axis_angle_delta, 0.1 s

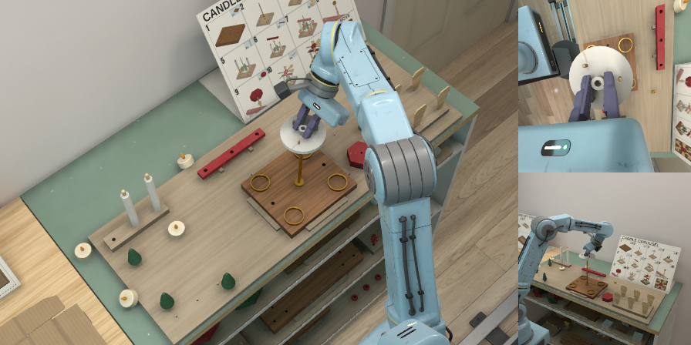R 516 -124 255, 0 54 -84, 100 1 1, 17. Base. Camera -111 452 1400, 44 -32 -84, -65 -76 -5

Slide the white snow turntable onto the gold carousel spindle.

position: 0.0 0.0 -0.4; gripper: 0.0
base: 0.0 0.0 0.0
